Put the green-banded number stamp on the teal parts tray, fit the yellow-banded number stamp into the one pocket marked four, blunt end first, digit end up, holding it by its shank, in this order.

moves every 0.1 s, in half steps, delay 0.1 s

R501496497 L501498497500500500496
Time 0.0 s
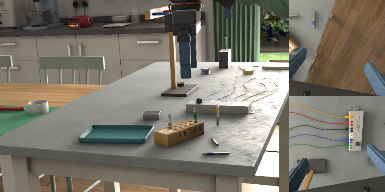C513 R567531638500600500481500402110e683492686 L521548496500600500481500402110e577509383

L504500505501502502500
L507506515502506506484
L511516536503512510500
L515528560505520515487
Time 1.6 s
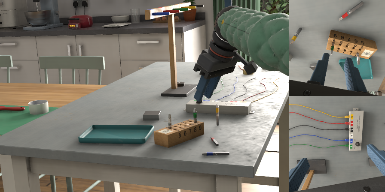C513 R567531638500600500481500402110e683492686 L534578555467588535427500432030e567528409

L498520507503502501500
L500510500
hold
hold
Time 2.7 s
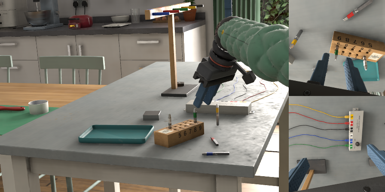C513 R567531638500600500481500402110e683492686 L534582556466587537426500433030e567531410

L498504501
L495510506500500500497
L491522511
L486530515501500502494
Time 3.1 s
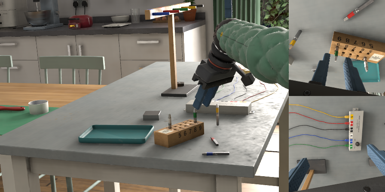C513 R567531638500600500481500402110e683492686 L533584557467587537426500433027e567532411

L486536515
L487530512500500500497
L490522509
L495512506500500500495
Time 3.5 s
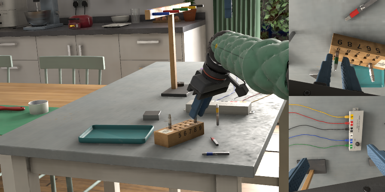C513 R567531638500600500481500402110e683492686 L529591561466587537426500433018e567537415

R503496497 L499506503e498508515
Le498502513
L501498497
hold
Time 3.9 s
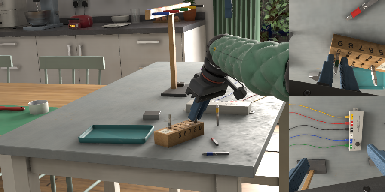C513 R567531638500600500481500402110e683492686 L529593562466587536426500433013e567537416

L501498497502500499487
hold
hold
hold
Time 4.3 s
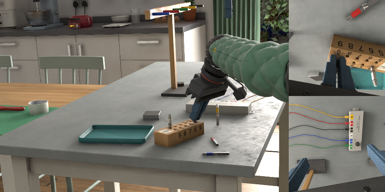C513 R567531638500600500481500402110e683492686 L529593562467587537426500433005e567537416

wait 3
L501492497
L501484497
L502474499
L502468499
L502462499
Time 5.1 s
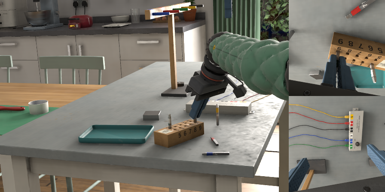C513 R567531638500600500481500402110e683492686 L529591562467587537426500433005e567536416

L497460497
L477466499500496500500
L450476501500492500500e494490529
L424492505501490502500e493492538
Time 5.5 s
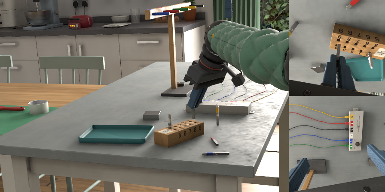C513 R567531638500600500481500402110e683492686 L527583562466587537427500432005e566533416

L405502504501488502500
L397512505501488502500
L397510505501488502500
L398510502501488502500e495508558
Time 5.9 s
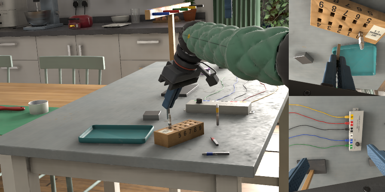C513 R567531638500600500481500402110e683492686 L508584563464587534432500426005e565532423

L401510504501488502500
L413516502501488502500
L430526503501490502500
L458526500501494502500
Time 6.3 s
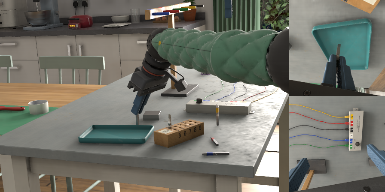C513 R567531638500600500481500402110e683492686 L489587565461587531438500422005e564534433

L487522498
L501514497
hold
hold
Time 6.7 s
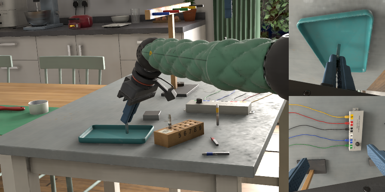C513 R567531638500600500481500402110e683492686 L482593565459586530441500419005e565537436

hold
hold
hold
L501502497
L501506497
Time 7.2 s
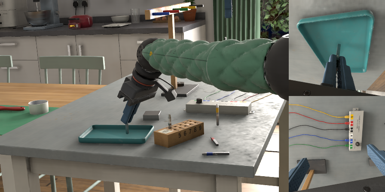C513 R567531638500600500481500402110e683492686 L482593565459586530441500419005e565537437

L503506497
L503500497499500498525
hold
L501498497
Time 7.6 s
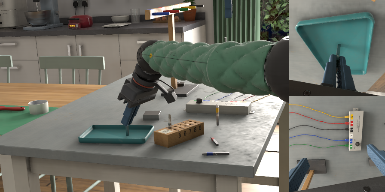C513 R567531638500600500481500402110e683492686 L482594565460587529441500419005e565538437

hold
hold
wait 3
L505488496
L510480493
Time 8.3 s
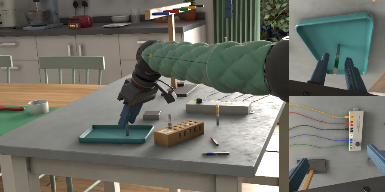C513 R567531638500600500481500402110e683492686 L482594565460587529441500419030e565538437

L517466486e499484496
L524456484e499480490
L545448490501498502500
L568454502500496500500
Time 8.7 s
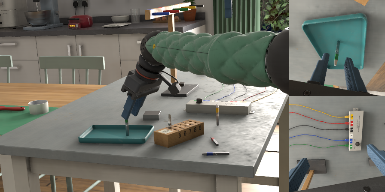C513 R567531638500600500481500402110e683492686 L485587563460587529441500419030e564533433

L586466513500494500500
L595484516500492500500e499496504
L601494521500492500500
L601492521499492498500
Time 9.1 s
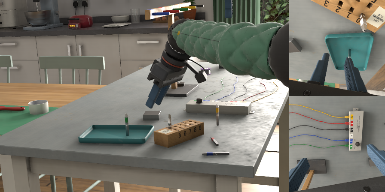C513 R567531638500600500481500402110e683492686 L504582566458586528445500417030e564531429

L603492522499492498500
L603492522500492500500e499504523
L603494522500492500500e498500528
L601492521500492500500e498502534
